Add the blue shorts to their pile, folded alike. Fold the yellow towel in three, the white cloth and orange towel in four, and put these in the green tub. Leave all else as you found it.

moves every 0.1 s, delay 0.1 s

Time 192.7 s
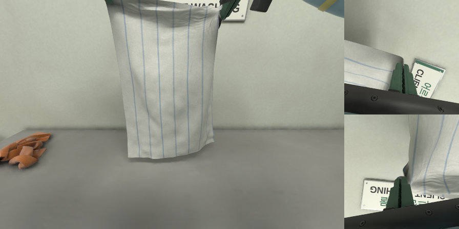C525 R537473366500538592406532487002e579503275 L457465366500538593500407538002e421500275 E500524

hold
hold
hold
hold
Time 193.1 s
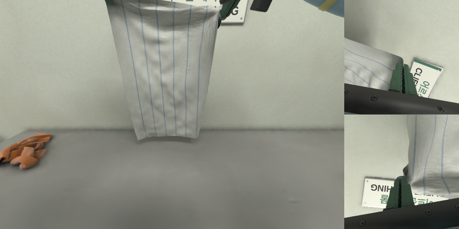C524 R537472366500538593406532487002e579503276 L457464365500537593500407537002e421500276 E500524

hold
hold
hold
hold
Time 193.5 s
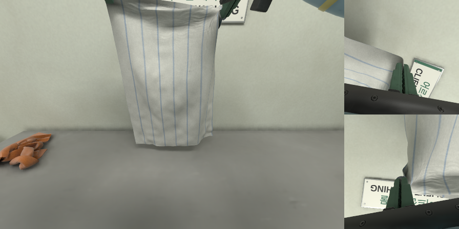C524 R537473366500538593406532487002e579503276 L457464365500537593500407537002e421500276 E500524

hold
hold
hold
R500500505501500500500 L500500505501500500500
